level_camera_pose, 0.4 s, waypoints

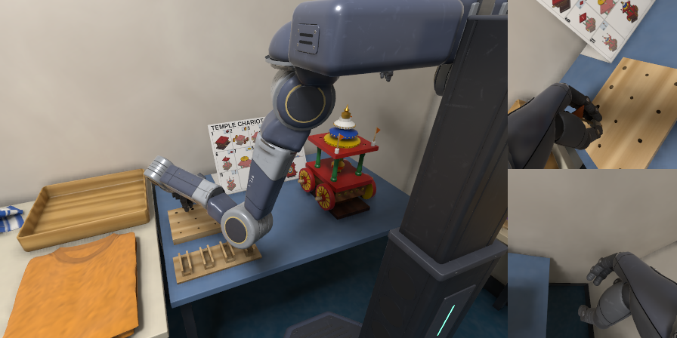R 517 222 1111, 0 100 -1, 16 1 99, 42, tips 15 18 124, 23 76 125, 6 75 125, -10 40 66, -21 39 60. L -241 580 762, 0 100 0, -7 0 -100, 5, tips 16 -36 124, 24 -55 125, 7 -58 125, -10 -40 61, -21 -40 55. Base. Camera 625, -1 49 87, 100 2 0
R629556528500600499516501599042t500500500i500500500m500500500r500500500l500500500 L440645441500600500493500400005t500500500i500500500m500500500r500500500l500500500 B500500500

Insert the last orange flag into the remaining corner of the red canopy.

R629556528500600500515500599042m500499501r500500499 L461635450501600500493500400000t501485494i499507497m499509496r500499496l500499497 B500499500
